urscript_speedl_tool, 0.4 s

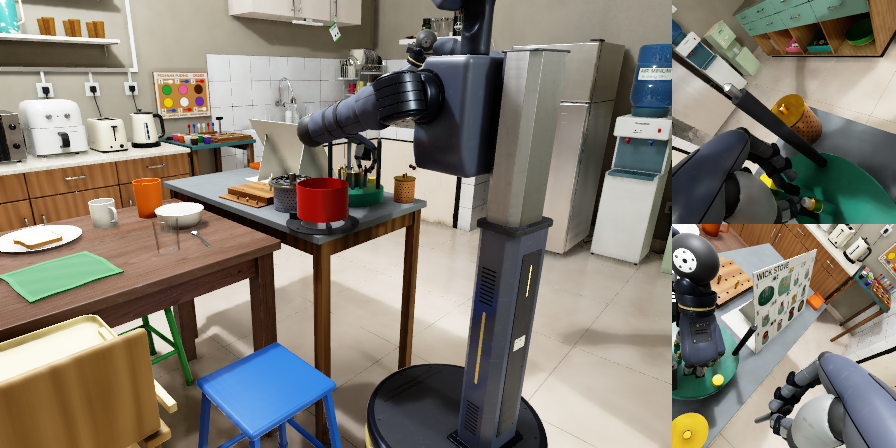R 240 95 1688, 12 99 -8, -83 14 54, 1, tips 15 39 124, 24 53 125, 7 58 125, -10 43 56, -22 42 51. L 107 325 1592, -2 100 -1, -95 -2 -32, 14, tips 15 -32 124, 24 -61 125, 6 -61 125, -10 -40 66, -21 -39 60. Base. Camera 1248, 0 32 95, 100 0 0

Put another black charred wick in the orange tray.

speedl(in_tool([0.000, 0.000, 0.000, 0.00, 0.00, 0.00]), a=5) # right
rq_move(255) # right
set_thumb([0.000, 0.000, 0.000]) # right
set_index([0.000, 0.000, 0.000]) # right
set_middle([0.000, 0.000, 0.000]) # right
set_ring([0.000, 0.000, 0.000]) # right
set_little([0.000, 0.000, 0.000]) # right
speedl(in_tool([0.000, -0.001, 0.008, 0.00, 0.00, 0.00]), a=5) # left
rq_move(242) # left
set_thumb([0.000, -0.012, 0.000]) # left
set_index([0.000, 0.013, 0.000]) # left
set_middle([0.000, 0.012, 0.001]) # left
set_ring([0.000, 0.000, 0.000]) # left
set_little([0.000, 0.000, 0.000]) # left
set_base([0.000, 0.000, 0.000])
